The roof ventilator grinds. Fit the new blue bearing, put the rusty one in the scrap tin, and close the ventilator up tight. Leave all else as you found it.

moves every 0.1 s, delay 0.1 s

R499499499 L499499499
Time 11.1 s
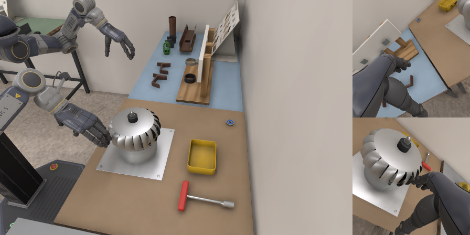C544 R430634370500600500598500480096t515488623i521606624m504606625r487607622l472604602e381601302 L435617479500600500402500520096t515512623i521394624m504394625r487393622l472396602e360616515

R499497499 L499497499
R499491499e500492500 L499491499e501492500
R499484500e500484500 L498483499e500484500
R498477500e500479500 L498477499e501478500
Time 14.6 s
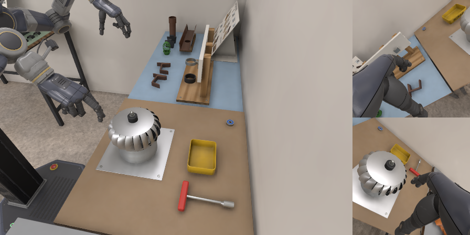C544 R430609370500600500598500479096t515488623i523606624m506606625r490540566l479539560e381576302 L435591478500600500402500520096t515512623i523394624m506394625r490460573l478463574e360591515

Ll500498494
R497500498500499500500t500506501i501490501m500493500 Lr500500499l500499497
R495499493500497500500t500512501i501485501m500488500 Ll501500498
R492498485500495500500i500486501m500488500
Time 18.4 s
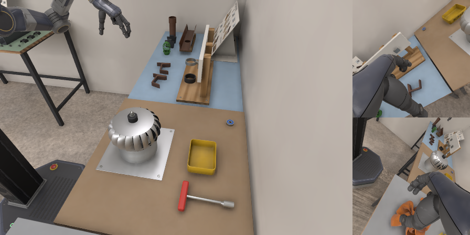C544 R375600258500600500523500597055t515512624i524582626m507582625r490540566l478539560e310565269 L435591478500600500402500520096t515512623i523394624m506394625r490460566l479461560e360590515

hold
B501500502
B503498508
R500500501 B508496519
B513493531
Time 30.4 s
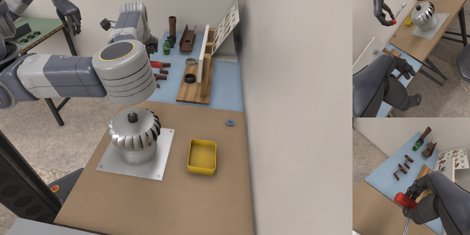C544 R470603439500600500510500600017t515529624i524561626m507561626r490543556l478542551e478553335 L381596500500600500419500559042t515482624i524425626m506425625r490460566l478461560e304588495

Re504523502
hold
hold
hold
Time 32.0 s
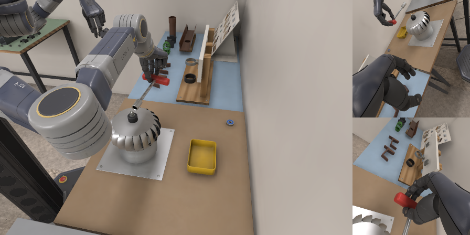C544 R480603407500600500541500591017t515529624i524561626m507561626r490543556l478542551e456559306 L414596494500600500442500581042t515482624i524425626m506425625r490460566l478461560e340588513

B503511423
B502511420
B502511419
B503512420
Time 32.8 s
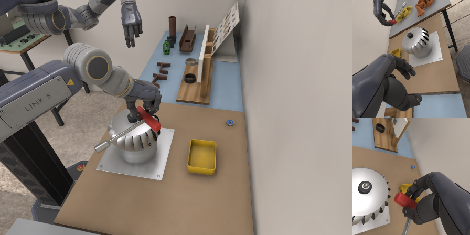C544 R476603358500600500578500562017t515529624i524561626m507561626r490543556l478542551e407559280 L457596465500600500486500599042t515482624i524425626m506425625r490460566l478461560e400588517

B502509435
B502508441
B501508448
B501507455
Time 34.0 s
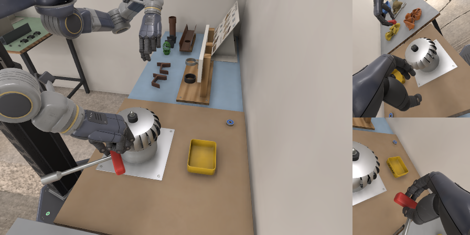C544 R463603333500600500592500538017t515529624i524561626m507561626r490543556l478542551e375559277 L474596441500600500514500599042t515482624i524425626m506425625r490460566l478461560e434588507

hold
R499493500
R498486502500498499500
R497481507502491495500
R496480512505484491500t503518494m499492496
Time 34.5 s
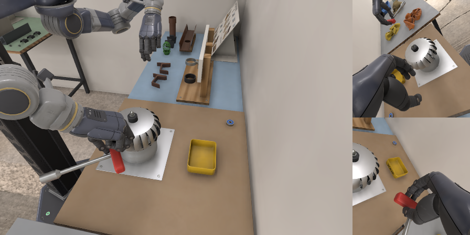C544 R463599334502600500591498541017t515529624i524561626m507561626r490543556l478542551e375559276 L475596441500600500514500599042t515482624i524425626m506425625r490460566l478461560e434588507

R495481515509480486500
R494483516513478483500e489543498
R494485517515478483500t502520493i498491497m500492496e492549502
R495486518517479483500t502522493i498490497m500491496e498555509
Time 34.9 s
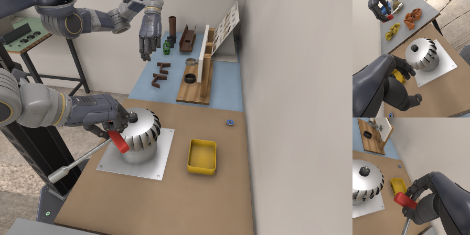C544 R462592340518597515575476562017t516529624i524561626m506561625r490543556l478542551e371571275 L475596441500600500514500599042t515482624i524425626m506425625r490460566l478461560e434588507

R496488519519480484500t502523492i498489496e502557515
R496490521521482485500t502524492e506556521
R496491523524485485500t502523492e506555526
R496491525526489485500e504554532
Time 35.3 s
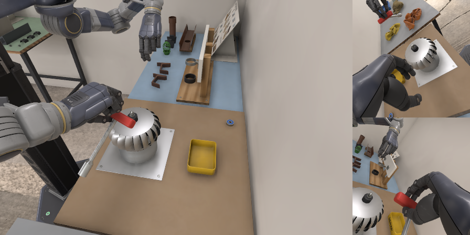C544 R461586351532578553541438566017t516529624i524561625m507561625r490543556l478542551e372601284 L475596440500600500514500599042t515482624i524425626m506425625r490460566l478461560e434588507

R495491528527494485500t502522493i498490497e500554538
R494492532527497485500e497553546
R494493537528499486500e496550553
R495494540527499487500e496543557
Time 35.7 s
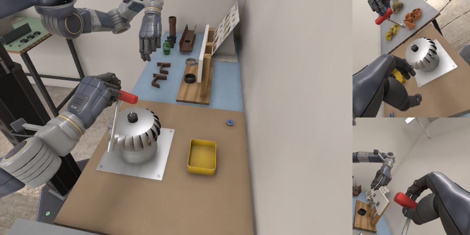C544 R460581365541541581518409537017t516529624i524561626m507561625r490543556l478542551e371624304 L475596440500600500514500599042t515482624i524425626m506425625r490460566l478461560e434588507

R495495540524500488500t502520494m499492497e498533553
R495497538519500490500
R495498528513500494500t501519494i498491497
R497499517508500496500m500493497
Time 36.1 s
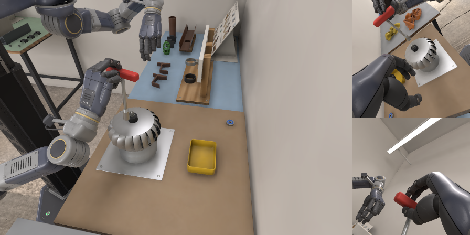C544 R459578381544508589504400508017t516529624i524561626m506560625r490543556l478542551e371634320 L475596441500600500514500599042t515482624i524425626m506425625r490460566l478461560e434588507

R498499507t501518494
R498499502501500499500i499491497
hold
Rt501521494i499490497
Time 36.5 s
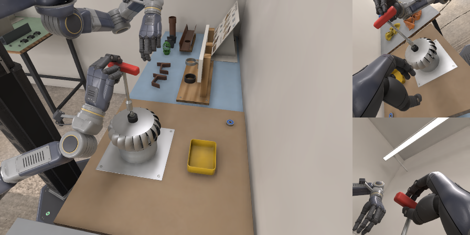C544 R459577386545500589500400500017t516529624i523561626m507560625r490543556l478542551e371636325 L475596441500600500514500599042t515482624i524425626m506425625r490460566l478461560e434588506

Rt501522493m499492496
hold
Rt501521493
Rt501520494
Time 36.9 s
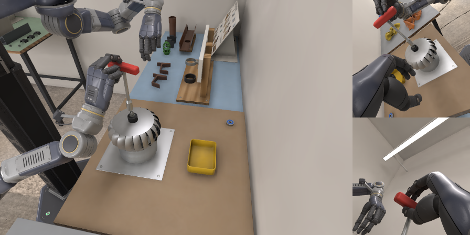C544 R459577386545500589500400500017t516529624i524561626m506561625r490543556l478542551e371635325 L475596441500600500514500599042t515482624i524425626m506425625r490460566l478461560e434588507

Rt501519494m500493497
hold
Rt500519494i499491497
hold
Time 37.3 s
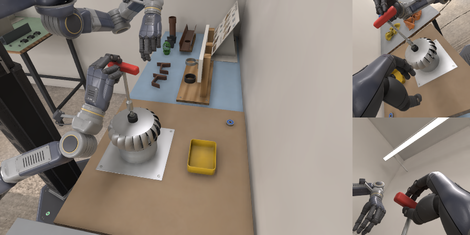C544 R459577386545500589500400500017t516529624i524561626m507561625r490543556l478542551e371635325 L475596441500600500514500599042t515482624i524425626m506425625r490460566l478461560e434588506

R498500499499500499500
R497501498498500497500
R497502498
R498501499499501498500
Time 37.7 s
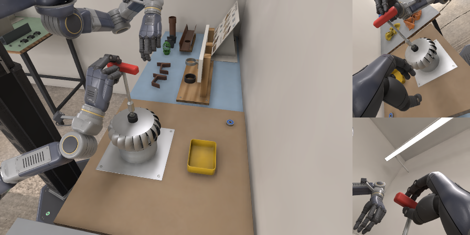C544 R458578386545501589498400502017t515529624i524561626m507561625r490543556l478542551e371635325 L475596441500600500514500599042t515482624i524425626m506425625r490460566l478461560e434588506

hold
R498499500500500500500
hold
hold
R498500499501500501500
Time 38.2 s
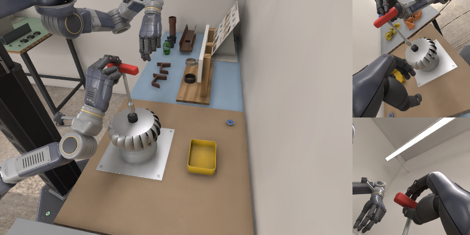C544 R458578386545501589497400502017t515529624i524561626m507561625r490543556l478542551e370636325 L475596441500600500514500599042t515482624i524425626m506425625r490460566l478461560e434588506

R498502499502501502500
R499504499502501502500
R499505499501500501500
R499504498500496500500
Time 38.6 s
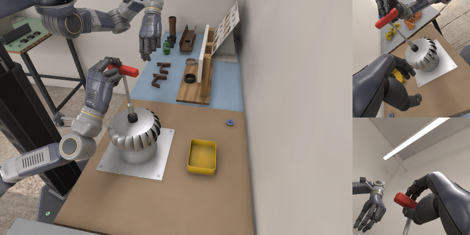C544 R458580385546500589500400500017t515529624i524561626m507561625r490543556l478542551e369636327 L475596441500600500514500599042t515482624i524425626m506425625r490460566l478461560e434588506

R500502497500491500500
R501501497500488500500
R501501497500487500500
R500500497500487500500e520491494
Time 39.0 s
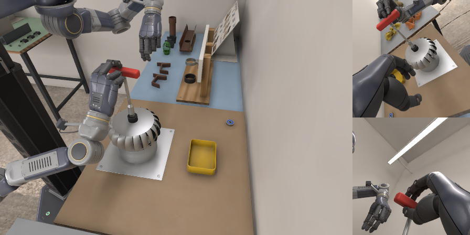C544 R459581385531500595500400500017t515529624i524561626m507561625r490543556l478542551e375633323 L475596441500600500514500599042t515482624i524425626m506425625r490460566l478461560e434588506

R500500498500488500500
R500500499500493500500e512496501
R499499499
hold
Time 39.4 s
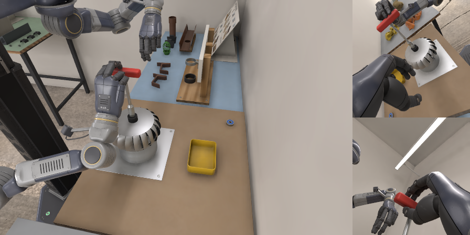C544 R459581384520500598501400500017t515529624i524561626m507561625r490543556l478542551e380632322 L475596441500600500514500599042t515482624i524425626m506425625r490460566l478461560e434588506

R498499499500500499500
hold
hold
R498501500
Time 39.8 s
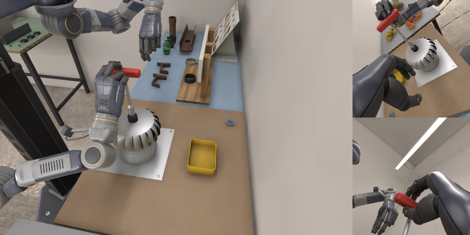C544 R459581384520500598500400500017t515529624i524561626m507561625r490543556l478542551e380631322 L475596441500600500514500599042t515482624i524425626m506425625r490460566l478461560e434588506

R498503500
R498505500
R498505500
hold
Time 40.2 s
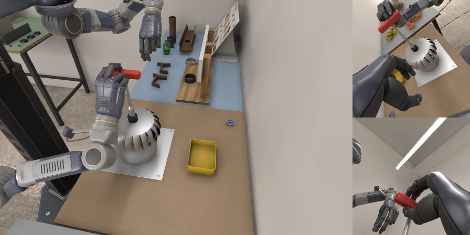C544 R458583384520500598500400500017t515529624i524561626m507561625r490543556l478542551e380632323 L475596441500600500514500599042t515482624i524425626m506425625r490460566l478461560e434588507

R499501499
Rt502519494i498490497
hold
R499499499
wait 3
R498500500500499500500t502517495i498491497m499493497
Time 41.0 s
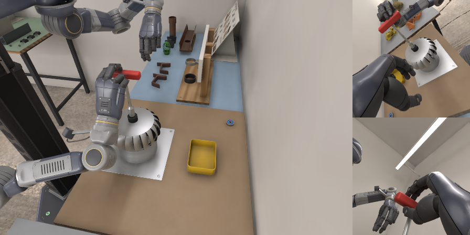C544 R458583384520500598500400500017t515530624i524561626m507562625r490543556l478542551e380632323 L475596441500600500514500599042t515482624i524425626m506425625r490460566l478461560e434588506

R499501500t501507498i499496499m500497499
Rt500499500i500501500m500501500
R499500500498501500500t500498500i500502500m500502500
R499498501490501502500t500497500i500502500m500502500
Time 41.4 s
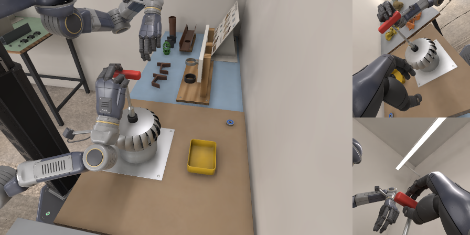C544 R459584384519500598500400500020t515529624i524563626m507564626r490543556l478542551e380632323 L475596441500600500514500599042t515482624i524425626m506425625r490460566l478461560e434588506

R499496502482499503500t500496500i500503500m500503500
R499495501475499504500t500492500i500510499m500509499r500499504l501498502
R499495501472500505500t500494500i500509499m500508500l500499503e517470462
R499494502471500505500i500506499m500505500r500498507l501498506e519461459
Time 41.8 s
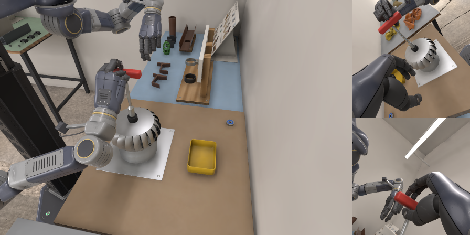C544 R459583385518530594505405530032t515523624i524570626m507570625r490542558l478541552e385623311 L475596441500600500514500599042t515482624i524425626m506425625r490460566l478461560e434588506

R499494503471500505500i500501500l500500504e523454462
R499494503470500505500r500500504l500500502
R499495504469500505500i500499500r500500502l500500502
R501495504468500505500r500500502
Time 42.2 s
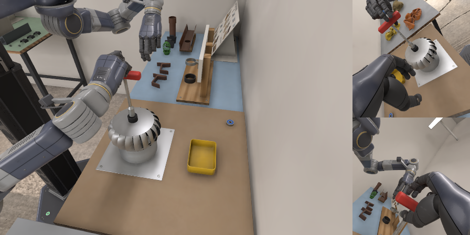C544 R459583385513569571513428568037t515521624i524573626m507573625r490541563l478540557e396600296 L475596441500600500514500599042t515482624i524425626m506425625r490460566l478461560e434588507

R504496504468501506500e530428491
R505497505469500506500r500500502l501500501e530429503
R505497505469500505500r500499501e528435514
R505498504471500504500e526441524
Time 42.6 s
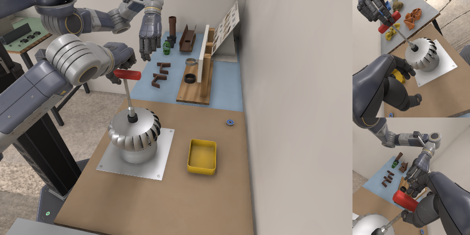C544 R461583386505595530518469594037t515521624i524573625m507573625r490541566l478540558e409570297 L475596441500600500514500599042t515482624i524425626m506425625r490460566l478461560e434589507

R505498503474500504500l500499501
R502498502485500502500
R499499500495500500500
hold
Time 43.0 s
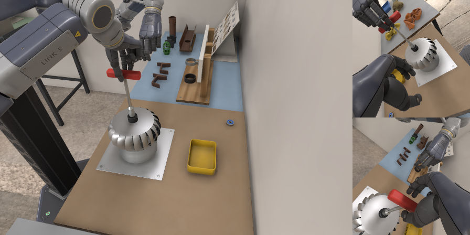C544 R463583386500600500519500598037t515521624i524573625m507572625r490540566l478539559e415557304 L475596441500600500514500599042t515482624i524425626m506425625r490460566l478461560e434589507

R498499499
hold
R499499501500498500500t500504500i500496500m500495500
R499499500500487500500i500495500
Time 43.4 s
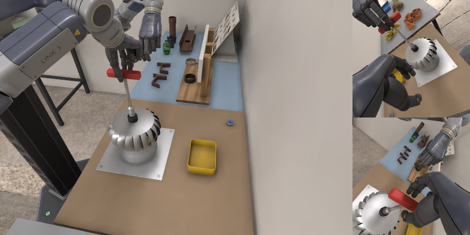C544 R463583386500600500519500598037t515521624i524573625m507572625r490540566l478539559e415557304 L475596440500600500514500599042t515482624i524425626m506425625r490460566l478461560e434589507

R498499499500476500500t500504500i500495500m500495500
R499499499500471500500t500504500i500495500m500496500
R499500500500469500500e514500525
R498500500500469500500t500503500
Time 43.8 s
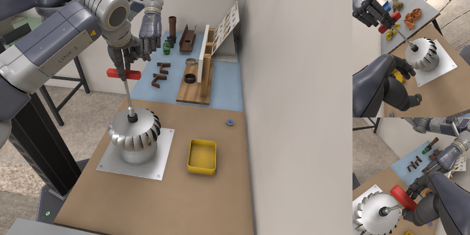C544 R463582386500600500483500598026t515526624i524566625m507566625r490540566l478539559e421559313 L475596441500600500514500599042t515482624i524425626m506425625r490460566l478461560e434589507

R498499500500469500500t500506499i499497499m499497499
R498499500500469500500t500520494i499490497m499491496r500501498l501501498
R498500500500471500500t500531488i498483494m499486493r500500497
R498500499500482500500t496527490i499483495m500490496l501501497
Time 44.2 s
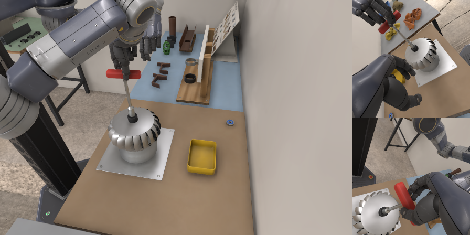C544 R463582386500600500441500580022t520527624i523568626m506560623r490540565l479539558e426558326 L475596441500600500514500599042t515482624i524425626m506425625r490460566l478461560e434589507

R498499499t495524491i499481494r500500497
Rt494522493i499482495m500496499r500500497l500500498
Rt494519494i499486496m500496499r500500497l500500498
Rt495514496i499489497m500498500r500500497l500500498
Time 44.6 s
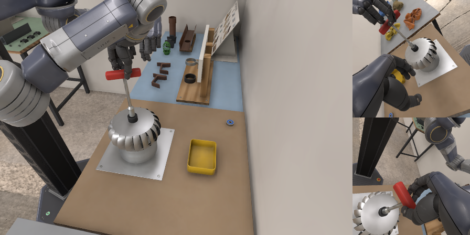C544 R463582386500600500433499574020t518528624i524567626m506558623r490540562l479540556e426558328 L475596441500600500514500599042t515482624i524425626m506425625r490460566l478461560e434589507

Rt498510497i499493498m500499500l500501498
Rt502506499i499497499m500499500r500501497l500501498
Rt503504500i499498500m499500500l500501498
R498499499500508499500t501502500i500499500m500499500r500500499l500500499e498498491
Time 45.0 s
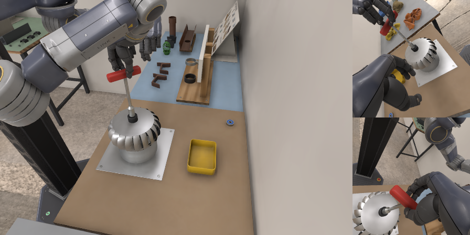C544 R463582386500600500433500574020t512528624i524564625m506561624r490540558l478541553e427558328 L475596441500600500514500599042t515482624i524425626m506425625r490460566l478461560e434589507

R498500499500522499500t499501500i501500500m500499500r500499501l500499501
R498500499500532500500t499499500i501501500m500501500
R498499499500535500500t499498500i500503500m500502500e485503466
R499499498504528501500t500496500i500505500m500504500r500500501
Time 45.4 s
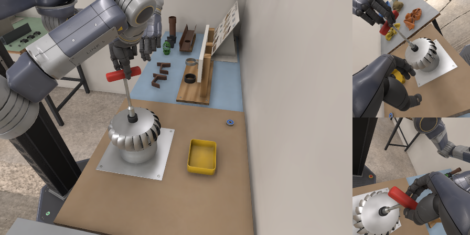C544 R463582386500600500462500593022t512527624i525565625m506562625r490540559l478540553e422559315 L475596441500600500514500599042t515482624i524425626m506425625r490460566l478461560e434589507

R499498496511513503500t501492500i500508500m500510500r500500502l501500502
R499498494515503504500t502485500i500516500m500518500l501499503
R500498494517500504500t502479500i500522500m500524500r500500502l501498503
R500497496517500503500t502480500i499521500m500522501r500500502l500499503
